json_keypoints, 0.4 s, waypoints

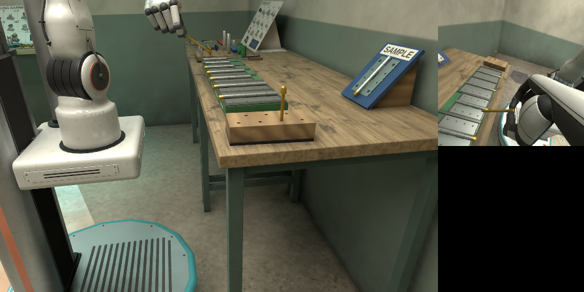R 339 261 995, 32 -1 -95, -16 -99 -4, 0, tips 24 51 153, 26 79 156, 9 64 89, -14 60 80, -31 60 72. Base. Camera 286 -826 1118, 13 89 -43, 99 -16 -2
{"arm": {"points": [300.2, 262.0, 1108.8, 340.4, 270.6, 995.6, 337.2, 250.9, 994.8], "thumb": [23.9, 51.1, 153.2], "index": [26.1, 78.8, 155.8], "middle": [9.5, 63.8, 88.6], "ring": [-14.1, 60.4, 79.9], "little": [-31.3, 59.5, 72.0]}, "base": [0.0, 0.0, 0.000]}

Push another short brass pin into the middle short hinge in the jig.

{"arm": {"points": [247.4, 406.1, 1062.6, 316.1, 413.8, 964.0, 314.1, 393.9, 963.1], "thumb": [25.4, 61.9, 148.4], "index": [28.1, 66.8, 149.6], "middle": [9.5, 63.9, 88.5], "ring": [-14.7, 60.0, 80.2], "little": [-30.8, 59.5, 71.9]}, "base": [0.1, 0.1, 0.000]}
